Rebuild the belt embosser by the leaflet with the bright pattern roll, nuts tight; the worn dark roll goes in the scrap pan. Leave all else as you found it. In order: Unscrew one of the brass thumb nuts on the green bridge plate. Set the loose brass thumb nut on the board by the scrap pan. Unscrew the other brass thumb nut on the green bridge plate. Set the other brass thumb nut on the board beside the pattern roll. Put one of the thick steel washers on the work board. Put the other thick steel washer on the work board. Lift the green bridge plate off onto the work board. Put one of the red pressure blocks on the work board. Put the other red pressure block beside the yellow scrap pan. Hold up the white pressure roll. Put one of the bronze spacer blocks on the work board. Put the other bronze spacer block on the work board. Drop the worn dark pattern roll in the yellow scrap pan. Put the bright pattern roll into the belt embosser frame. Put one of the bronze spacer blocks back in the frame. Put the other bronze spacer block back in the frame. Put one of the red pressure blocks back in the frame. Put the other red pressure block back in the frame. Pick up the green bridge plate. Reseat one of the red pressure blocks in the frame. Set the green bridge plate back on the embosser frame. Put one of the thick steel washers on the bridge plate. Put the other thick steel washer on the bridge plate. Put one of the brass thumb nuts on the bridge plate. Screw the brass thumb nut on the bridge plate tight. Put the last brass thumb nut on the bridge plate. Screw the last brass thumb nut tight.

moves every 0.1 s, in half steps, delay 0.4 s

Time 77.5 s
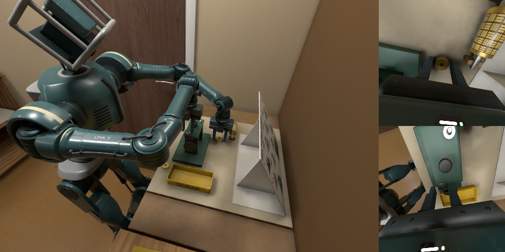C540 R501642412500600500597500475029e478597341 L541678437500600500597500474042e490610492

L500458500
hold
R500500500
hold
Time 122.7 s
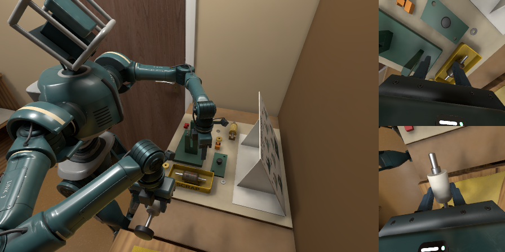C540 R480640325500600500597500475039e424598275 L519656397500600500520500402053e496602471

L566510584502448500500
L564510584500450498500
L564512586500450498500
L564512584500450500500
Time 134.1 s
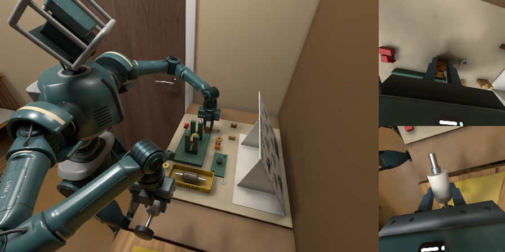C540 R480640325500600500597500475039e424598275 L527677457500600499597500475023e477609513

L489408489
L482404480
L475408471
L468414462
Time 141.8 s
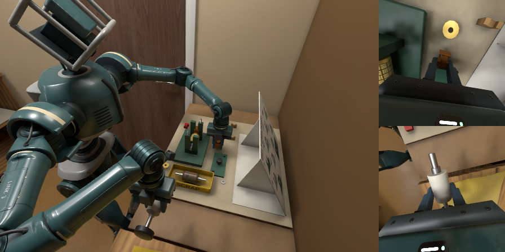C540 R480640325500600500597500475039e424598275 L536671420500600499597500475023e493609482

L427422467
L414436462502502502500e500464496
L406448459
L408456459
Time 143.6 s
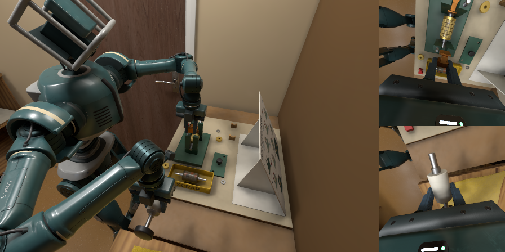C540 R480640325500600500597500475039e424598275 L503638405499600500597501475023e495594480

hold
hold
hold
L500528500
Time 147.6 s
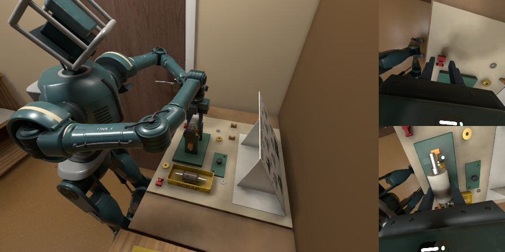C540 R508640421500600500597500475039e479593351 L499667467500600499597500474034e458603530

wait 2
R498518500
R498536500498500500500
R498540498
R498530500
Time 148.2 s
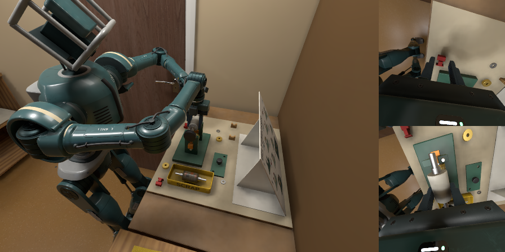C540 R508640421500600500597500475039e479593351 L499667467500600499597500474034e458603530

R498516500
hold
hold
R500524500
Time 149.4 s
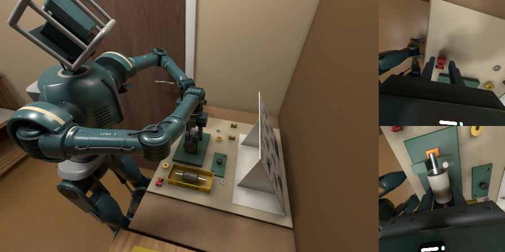C540 R508656421500600499597500475051e479601351 L498673467500600499596500474034e458605529

R500452500
R498426496
R491412487500500500481
R476428463
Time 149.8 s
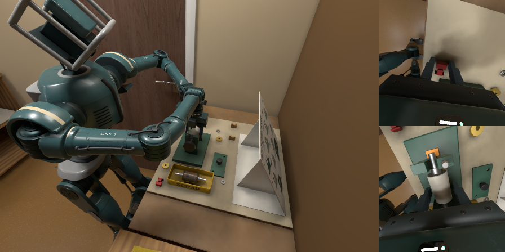C540 R508654421500600499597500475053e479600351 L499677467500600499596500473025e459606529

R459460441
R450502426 L500500498500500500490
R449534423 L500496498
R447552421 L500478500
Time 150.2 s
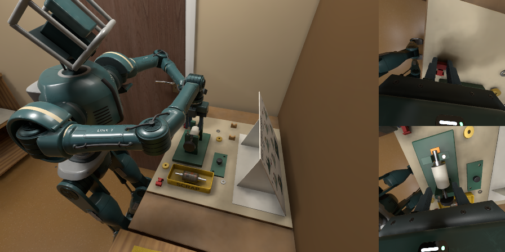C540 R505638418500600499597499475041e479592347 L498677467500600499596500473023e459606529

R447554423 L500454500
R447554423 L500426496
R448554425 L503408490
R449554423 L511404475
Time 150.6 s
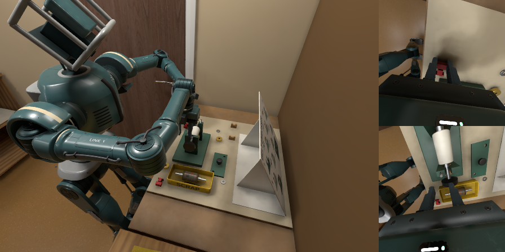C540 R495643402501600500597499475034e476595328 L499675466500600499596500473023e459606529

R448552425 L519412458500500502500e546476471
R450552426 L529424441
R452550428 L537436430
R462538443 L540450420500498500500
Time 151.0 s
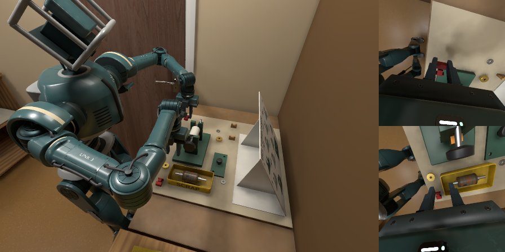C540 R484654385501600500597499475034e469602311 L500658464500600499596499473023e460602529

R474526463 L540460420
R486514480 L532470437
R493506491 L521480458
L511490477
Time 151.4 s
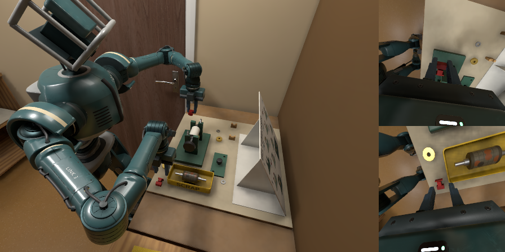C540 R475664371501600500597499475034e458607297 L507644450499600499597500474023e474598517

L505496489
hold
hold
hold
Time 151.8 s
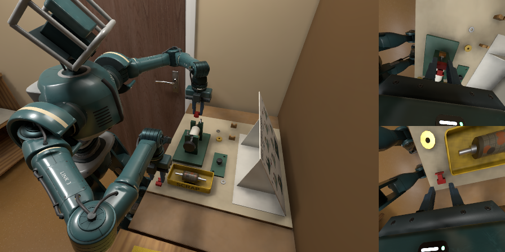C540 R473666368500600499597499475034e455607294 L512639440500600499597500474023e482596508

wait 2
L500522500502500500500
L500544498504500500500
L500546498
L500532500
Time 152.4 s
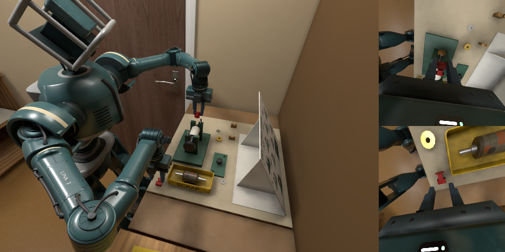C540 R473666368500600499597500475034e455607295 L512639439500600499597500474023e482596508

L500516500500500498500
hold
L500500500
hold
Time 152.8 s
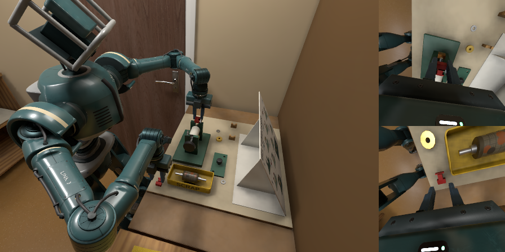C540 R473666368500600499597500475034e455607295 L512647439499600501597501474023e483599507

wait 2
R500522498 L500514500
R500542498 L500526500
R500548498 L500524500
R500542498502500500500 L500510500500500500511
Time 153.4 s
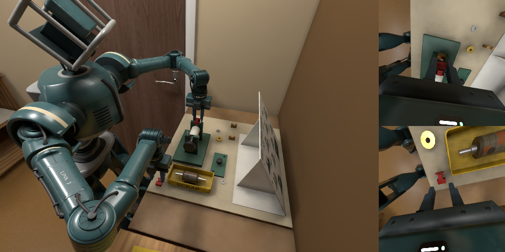C540 R473666368500600499597500475034e455607295 L512648439500600501597500474023e482599508

R500528498
R500514498
hold
hold
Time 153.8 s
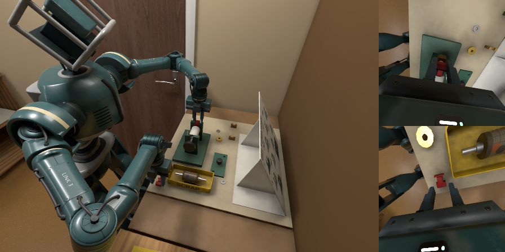C540 R473674368500600499597500475034e454612295 L512651439500600501597500474023e482601508

R500500500500500500481
hold
hold
hold
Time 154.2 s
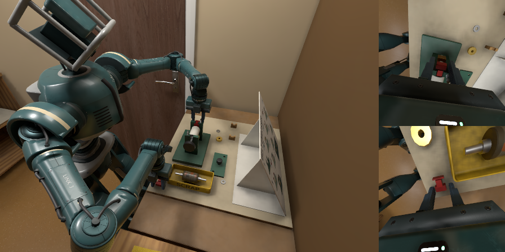C540 R473677367500600500597500475034e454613294 L512652439500600501597500474034e482601508

R500496502 L500496500
R500474502 L500480500
R503446504500500500490 L504462502500500500495
R512422514 L523458513
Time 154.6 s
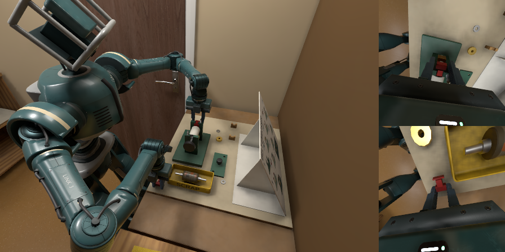C540 R473677367500600500597500475023e454613294 L512652439500600501597500474034e482601508

R523408529 L545472526e500482504
R539412547 L560508535
R551426562 L566544540
R560438572 L568564540498500502500
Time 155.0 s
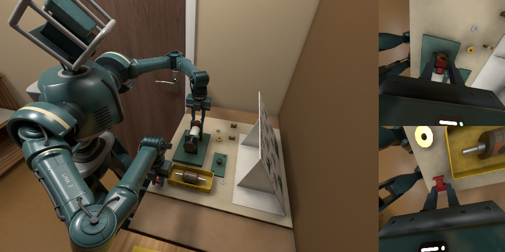C540 R474669368500600500597500475023e455608295 L513646440500600501597500474029e482599508

R561444576 L568564538
R561444578 L568564538
R561446576 L564560536
R563446576 L545554526
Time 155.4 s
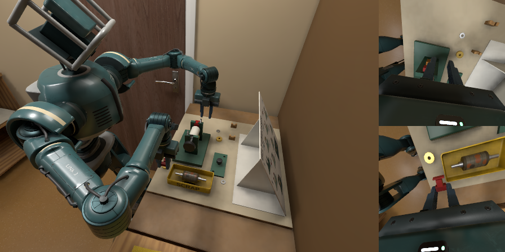C540 R482652379500600500597500475023e466600307 L525650447500600501597501474029e482600508

R560452574 L526542515
R545480558 L511526505
R530510536 L506514503
R516520516
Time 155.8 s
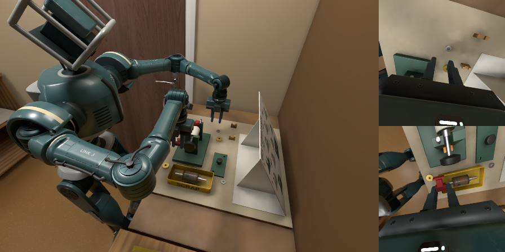C540 R495640395499600500597501475023e475594325 L539663455499600500597501474029e484605505

R507512507
hold
hold
hold
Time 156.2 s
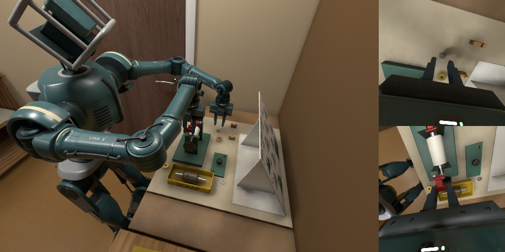C540 R503637406499600500597501475023e478593336 L542668456499600500597501474029e484607504

hold
R500500500
hold
hold
R500522498
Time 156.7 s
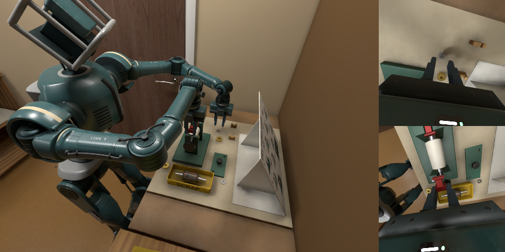C540 R504638407500600500597500475023e478593336 L542668456500600500597500474029e484607504

R500544498498500500500
R500546498
R500532500
R500516500
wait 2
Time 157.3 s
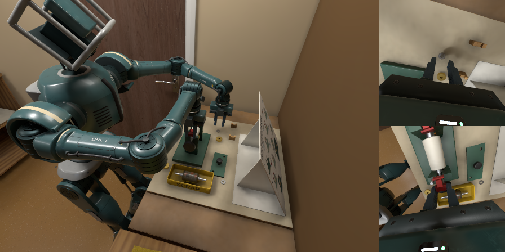C540 R504645406500600499597500475023e478596336 L542668456500600500597500474029e484607504

R500514500
R500526500
R500526500
R500522500500500500511
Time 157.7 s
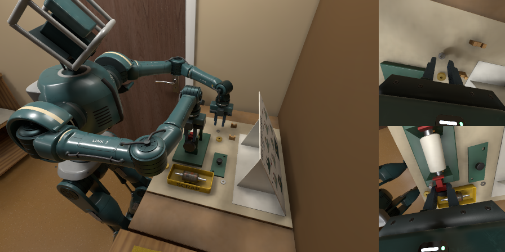C540 R504647406500600499597500475023e478597335 L542668456500600500597500474029e484607504

hold
hold
hold
R502496498
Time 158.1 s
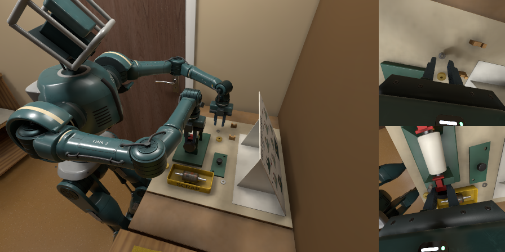C540 R504650406500600500597500475023e478599335 L542668456500600500597500474029e484607504

R502476498
R502448498
R504418498
R512410497500500500540
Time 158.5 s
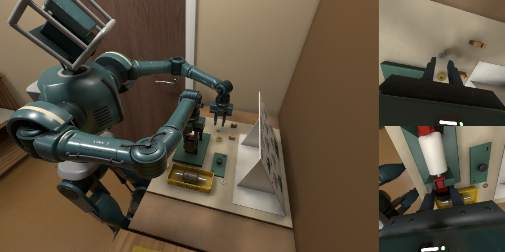C540 R504651406500600499597500475034e478599335 L542668456500600500597500474029e484607504

R541450491500500500540
R573504482500500500535
R589544476
R591560477
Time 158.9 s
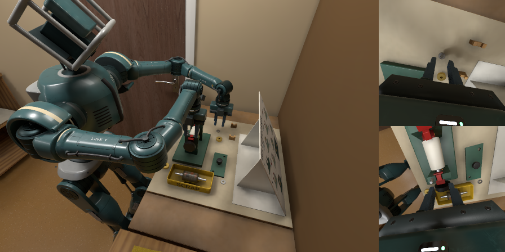C540 R505636406500600499597500475040e478592336 L542668456500600500597500474029e484607504

R587564478
R583566480502498498500
R569580482
R546590487500500498500
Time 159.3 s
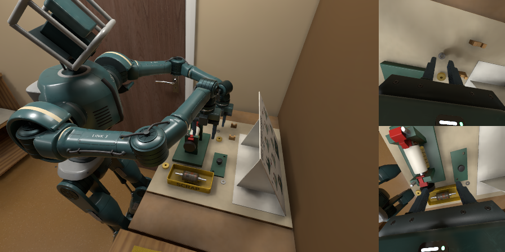C540 R522642402500600499597500475075e478594341 L542668456500600500597500474029e484607504

R523578495
R508556499
R502534500
R500518500
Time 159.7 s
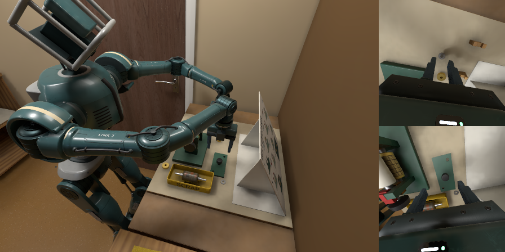C540 R536658398499600500597501475075e479602349 L542668456500600500597500474029e484607504

hold
hold
hold
hold
